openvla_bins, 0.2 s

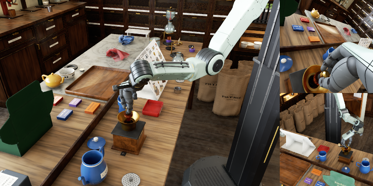R -54 62 1056, 0 86 52, -33 -49 81, 18, tips 20 36 149, 31 71 150, 8 73 150, -13 49 78. Base. Camera 817, 0 -86 -52

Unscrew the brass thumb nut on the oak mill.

128 128 129 128 75 96 6 127 129 128 128 128 128 128 127 128 128 128 127 128 128 128
